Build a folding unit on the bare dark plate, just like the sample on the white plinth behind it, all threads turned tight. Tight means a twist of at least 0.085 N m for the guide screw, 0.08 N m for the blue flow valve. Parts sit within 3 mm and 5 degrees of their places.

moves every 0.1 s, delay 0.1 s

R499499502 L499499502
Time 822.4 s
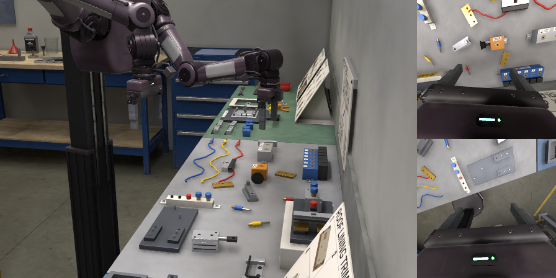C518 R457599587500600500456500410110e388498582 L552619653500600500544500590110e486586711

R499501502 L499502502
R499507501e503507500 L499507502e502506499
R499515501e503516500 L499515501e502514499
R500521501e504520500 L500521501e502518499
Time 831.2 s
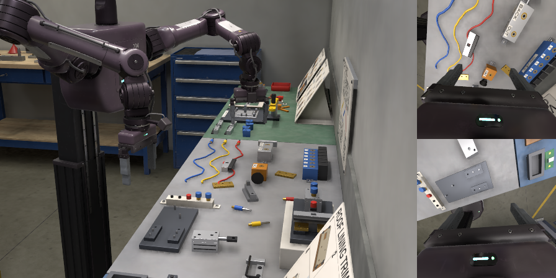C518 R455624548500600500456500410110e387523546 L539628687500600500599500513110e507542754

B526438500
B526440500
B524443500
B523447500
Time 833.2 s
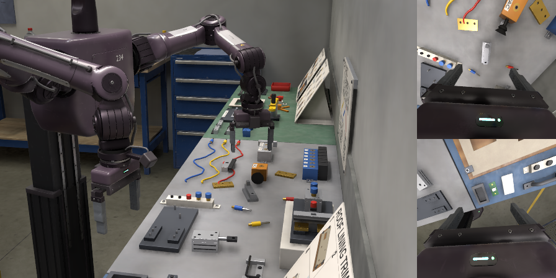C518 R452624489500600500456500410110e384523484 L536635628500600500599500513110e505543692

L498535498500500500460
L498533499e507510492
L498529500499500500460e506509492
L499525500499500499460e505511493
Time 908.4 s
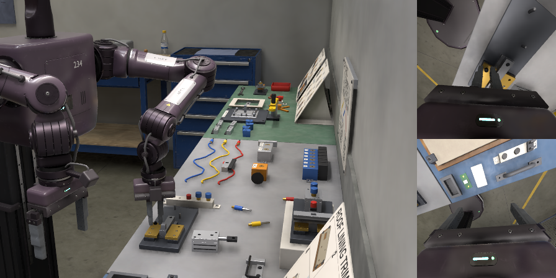C518 R428624466500600500456500410110e360523461 L463664563500600500598500519015e494569624

L499500501500500500485
hold
hold
L500499502
hold
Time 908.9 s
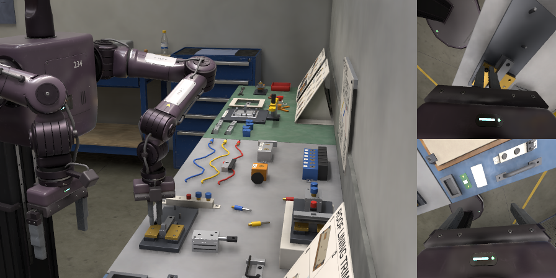C518 R428624466500600500456500410110e360523461 L463664563500600500598500520008e494569624

hold
L500499502500504500500
L500500502500512500500e500495496
L500500502500525500500
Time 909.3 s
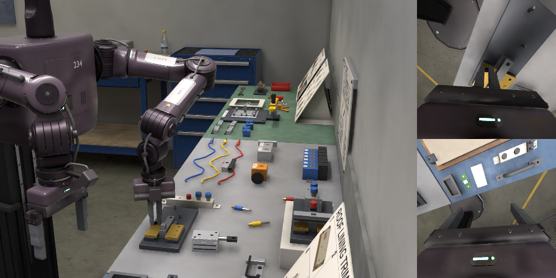C518 R428624466500600500456500410110e360523461 L463664563500600500599500511008e494568623

L500500502500541500500
L500500502500552500500e501488494
L500500502500555500500
L500500502500555500500
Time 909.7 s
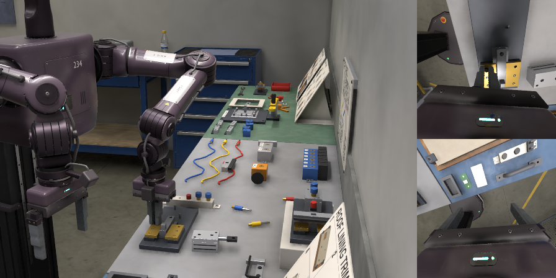C518 R428624466500600500456500410110e360524461 L463664563500600500582500443008e494564622

L500500502500555500500e500487493
L500500502500555500500
L500500502500554500500
L500500502499555500500e499487492
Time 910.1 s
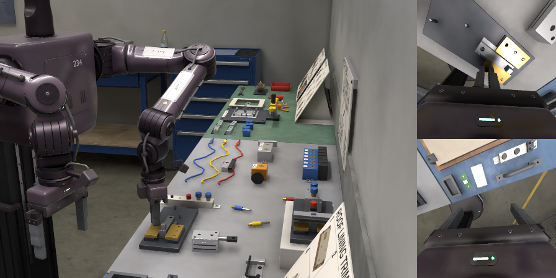C518 R428624466500600500456500410110e360523461 L463664563500600500514500401008e494559619

L500500502499555500500
L500500502500554499500
L500500502500555499500e497484488
L500500502500555500500
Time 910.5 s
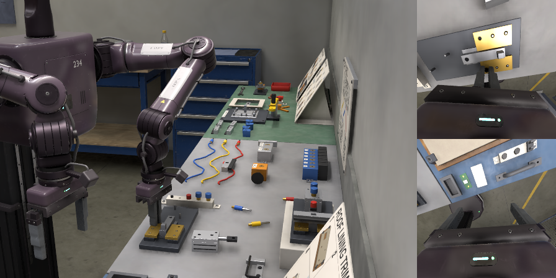C518 R428624466500600500456500410110e360523461 L463665563500600500436500423008e493552615

L500500502500555500500
L500500502500555500500e499496497
L500500502500555500500
L500500502500555500500e500501499
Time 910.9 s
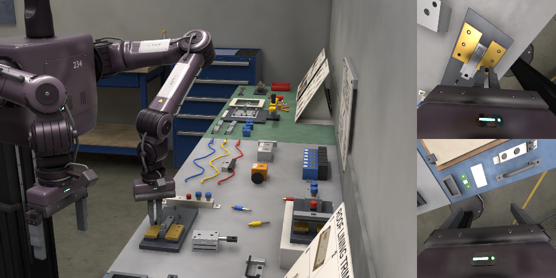C518 R428624466500600500456500410110e360523461 L463665563500600500401500486008e493549613

L500500502500554500500
L500499502500554500500e501502502
L500499502500555500500
L500499502500555500500e500500499
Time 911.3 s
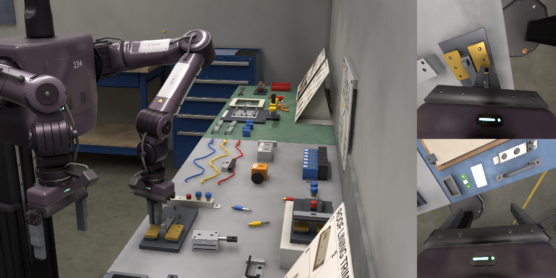C518 R428624466500600500456500410110e360523461 L463665563500600500430500571008e492548613

L500499502500555500500
L500499502500555500500
L499499502500554500500
L500499502500542500500
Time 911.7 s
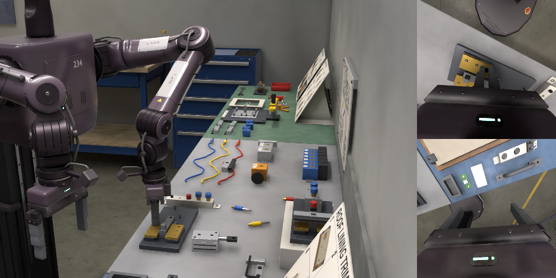C518 R428624466500600500456500410110e360523461 L463665563500600500506500600008e491545610

L500499502500520500500
hold
hold
L500499502500500500510
L500499502500500500506
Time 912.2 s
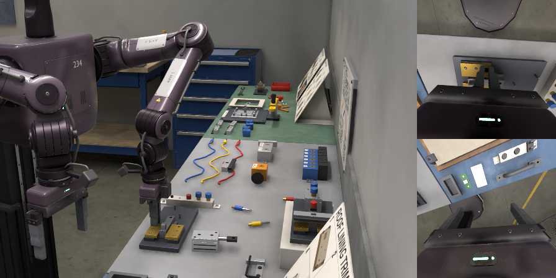C518 R428624466500600500456500410110e360523461 L463665563500600500524500597008e491543609

hold
hold
L499500501500496500500
L498500500500477500500
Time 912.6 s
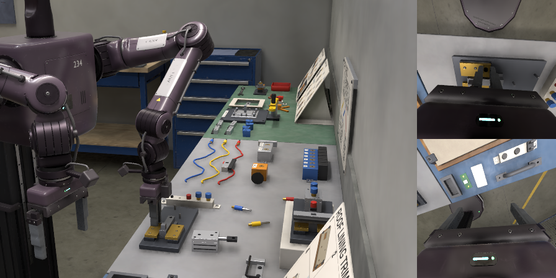C518 R428624466500600500456500410110e360523461 L463664563500600500523500597014e491543609

L499499500500456500500
L500499501500447499500
L500500502500445499500
L499500501500446500500
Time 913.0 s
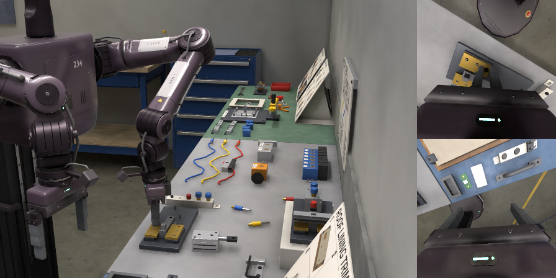C518 R428624466500600500456500410110e360523461 L463664563500600500469500595014e492548612

L500500501500446500500
L499500501500446500500
L499499501500445500500
L500499502500446499500e502512506
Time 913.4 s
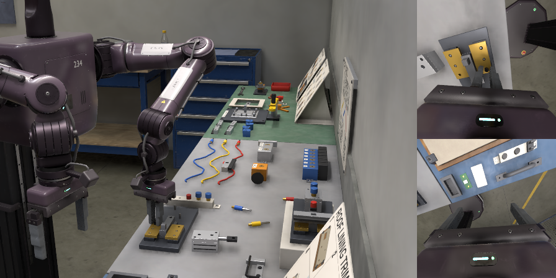C518 R428624466500600500456500410110e360523461 L463665563499600500409499542014e494555617

L500500502500446499500
L499500501500446500500
L499500501500445500500
L499499501500445500500e500511505
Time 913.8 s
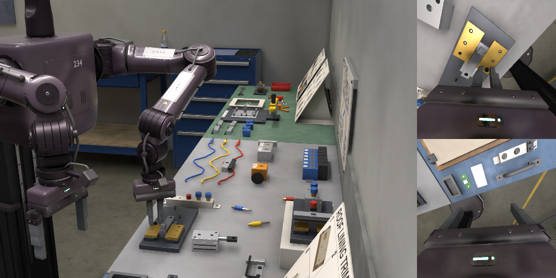C518 R428624466500600500456500410110e360523461 L463665563500600500412500452014e494563621

L500499501500445500500
L500500501500446499500
L499500502500446500500
L499500501500446500500e499507501
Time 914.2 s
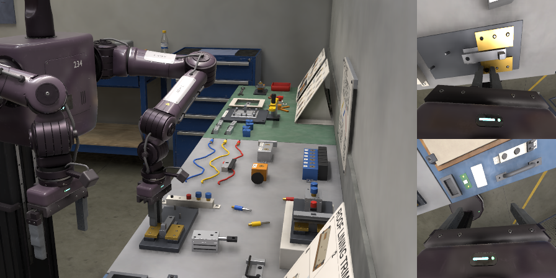C518 R428624466500600500456500410110e360523461 L463665563500600500477500403014e494568624

L500500501500446500500e500497497
L500499501500446500500
L499499501500446500500e500499499
L499500502500445500500e500497498
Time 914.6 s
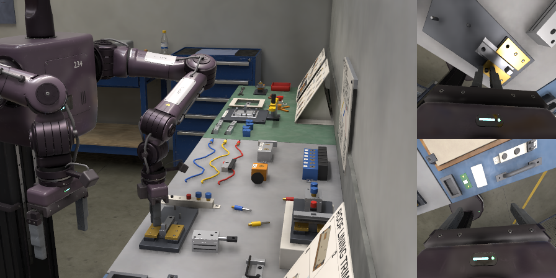C518 R428624466500600500456500410110e360523461 L463664563500600500547500412014e494568624

L499499501500445500500
L500499501500445500500e500500499
L500500502500450500500e500498498
L499500501500469500500
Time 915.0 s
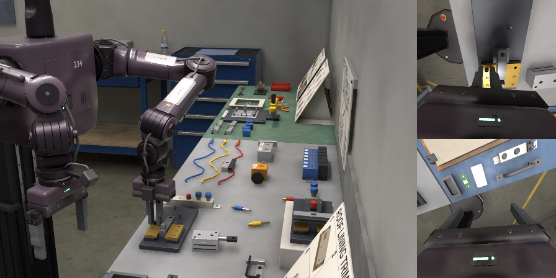C518 R428624466500600500456500410110e360523461 L463665563500600500597500475014e494568623

L499499501500489500500
hold
L500500502500500500486
hold
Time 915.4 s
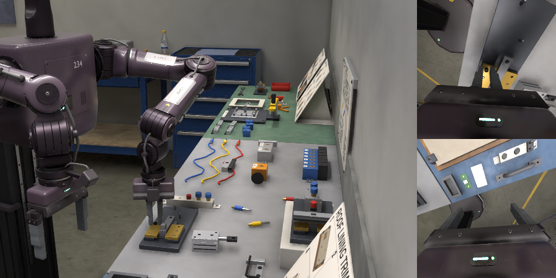C518 R428624466500600500456500410110e360523461 L463664563500600500600500503014e494568623

L499500501
hold
L500499501500502500500
L500500501500508500500
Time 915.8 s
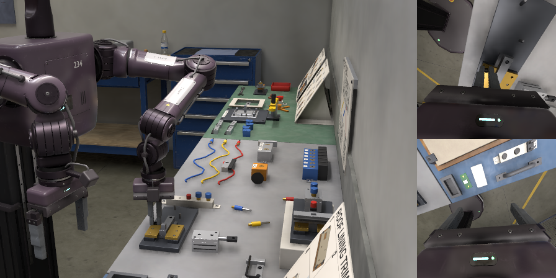C518 R428624466500600500456500410110e360523461 L463665563500600500600500503008e494568623

L500500501500517500500
L500500501500532500500e501491496
L500500501499546500500
L499500501499552500500
